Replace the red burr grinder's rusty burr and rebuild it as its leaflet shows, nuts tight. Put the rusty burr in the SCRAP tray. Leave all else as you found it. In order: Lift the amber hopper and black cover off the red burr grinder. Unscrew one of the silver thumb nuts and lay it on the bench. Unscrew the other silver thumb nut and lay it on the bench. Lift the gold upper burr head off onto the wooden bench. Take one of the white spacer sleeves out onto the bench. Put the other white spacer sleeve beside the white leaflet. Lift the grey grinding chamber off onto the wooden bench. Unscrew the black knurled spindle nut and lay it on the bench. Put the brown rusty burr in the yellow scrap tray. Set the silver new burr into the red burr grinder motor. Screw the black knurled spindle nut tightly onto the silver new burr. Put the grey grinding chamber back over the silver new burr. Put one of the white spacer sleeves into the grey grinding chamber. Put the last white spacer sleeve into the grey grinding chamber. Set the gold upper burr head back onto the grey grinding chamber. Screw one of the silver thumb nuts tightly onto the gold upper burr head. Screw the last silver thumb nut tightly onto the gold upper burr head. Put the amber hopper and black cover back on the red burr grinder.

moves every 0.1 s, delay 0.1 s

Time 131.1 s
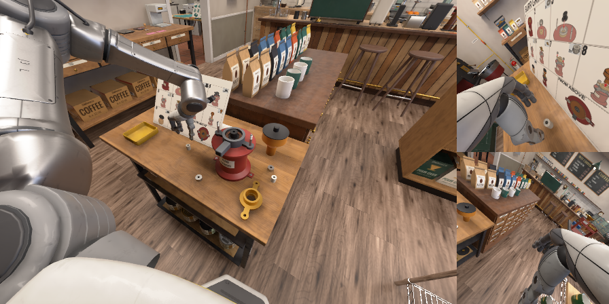C545 R625524268500600500542500591104t509490633i525612635m507613635r489613631e640519176 L454608389500600501581500442061t512488634i526411635m507410635r489457571e410510342 E525545

L513440492499489500500t498511500i500490500m500489500e507478492
L524445487499487501500t499508500i500492500m500492500e520479499
L535452481499484501500m500496500e532480505
L545466476499482500500e543484510
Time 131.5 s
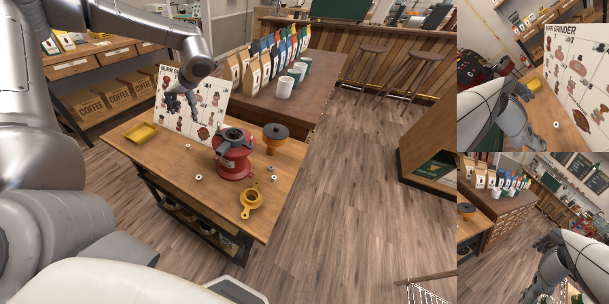C545 R625524268500600500542500591104t509490633i525612635m507613635r489613631e640519176 L461582386501600500590499456089t510501634i526397636m507396635r489457571e412501337 E525545

L552479473499481500500e551489513
L555490471499481501500e556494514
L556499470499481500500e558497512
L555505470499481500500e560495506
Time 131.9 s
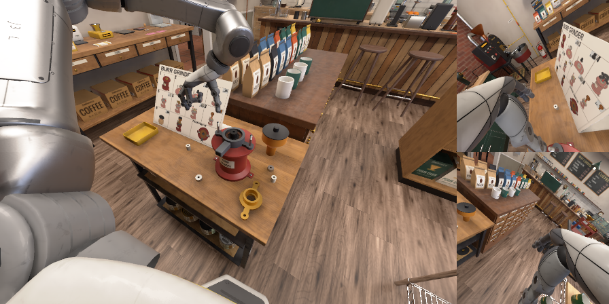C545 R625525268500600500542500591104t509490633i525612635m507613635r489613631e640519176 L485572373500600500599500486092t510503634i526395636m507395635r489457571e438495343 E525545

L549509472500483500500e556499504
L535515479500487500500
L520522488499491499500
L508530495499494499500
